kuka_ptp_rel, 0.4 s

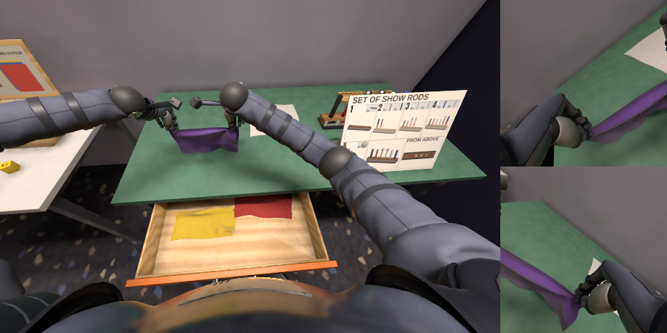R joints 62 6 -59 86 22 -91 57, 620 38 960, 8 3 -100, 100 2 8, 0, tips 15 37 125, 22 48 125, 5 48 126, -13 47 122, -27 49 109. L joints 101 54 -110 103 56 -53 67, 615 251 961, 8 -3 -100, -100 -3 -8, 0, tips 15 -36 126, 21 -49 125, 4 -49 126, -13 -47 121, -27 -49 110. Torso joints 678. Base. Head -3 54. Camera 123 -3 1380, 58 -3 -81, -5 -100 0

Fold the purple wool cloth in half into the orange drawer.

R: PTP_REL {A1 0.04, A2 -0.13, A3 0.01, A4 -0.64, A5 0.07, A6 0.39, A7 -0.20}
L: PTP_REL {A1 -0.23, A2 -0.43, A3 -0.01, A4 -0.78, A5 0.25, A6 0.30, A7 -0.30}
SET_base({forward -98.4, left 0.0, turn_left -0.03})
